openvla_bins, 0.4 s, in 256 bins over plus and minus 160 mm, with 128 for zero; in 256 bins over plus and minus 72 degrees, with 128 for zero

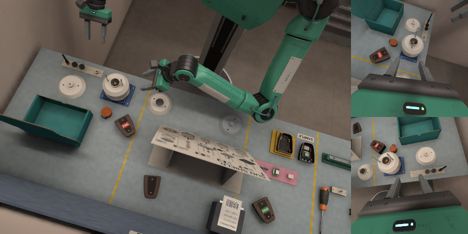R -327 -321 950, -21 79 58, -97 -25 -1, 51. L -122 -142 924, -76 11 64, 13 -94 33, 54. Base. Camera 1030, 11 -32 -94

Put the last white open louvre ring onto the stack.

128 128 128 128 128 128 117 176 158 176 126 139 130 124 128 128 128
